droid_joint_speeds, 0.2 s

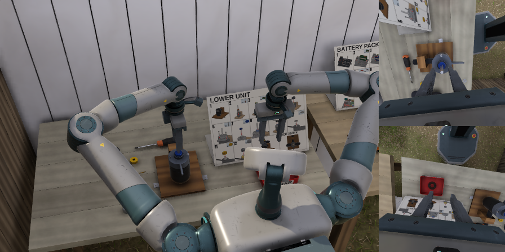R joints 112 45 -88 125 -68 95 -93, 457 -196 1106, 0 0 -100, 9 100 0, 54. L joints 116 31 -105 105 -69 84 -21, 567 126 1076, 0 0 -100, -100 2 0, 40. Torso joints 685. Camera -557 356 2287, 69 -17 -70, -27 -96 -3

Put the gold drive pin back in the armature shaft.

[0.00, 0.00, 0.00, -0.01, 0.00, 0.00, 0.00, 0.58, 0.12, 0.08, 0.05, -0.20, 0.12, 0.20, -0.24, 0.76, -0.002]
